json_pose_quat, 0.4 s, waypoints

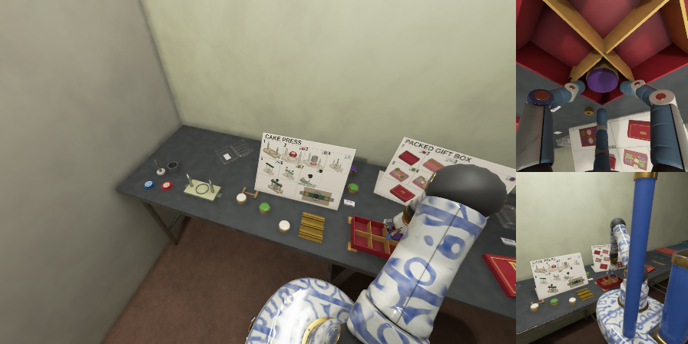R 549 -273 55, 26 -25 -93, 94 29 19, 52, tips 0 -36 147, 31 19 147, -25 14 145. Base. Camera 16 176 812, 65 21 -73, 31 -95 0
{"arm": {"position": [0.549, -0.273, 0.055], "rotation": [0.184, 0.597, 0.781, -0.020], "gripper": 0.052, "thumb": [0.000, -0.036, 0.147], "index": [0.031, 0.019, 0.147], "middle": [-0.025, 0.014, 0.145]}, "base": [0.000, 0.000, 0.000]}

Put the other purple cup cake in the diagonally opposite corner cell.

{"arm": {"position": [0.550, -0.273, 0.084], "rotation": [0.184, 0.596, 0.781, -0.020], "gripper": 0.054, "thumb": [0.000, -0.035, 0.146], "index": [0.031, 0.018, 0.147], "middle": [-0.030, 0.018, 0.146]}}
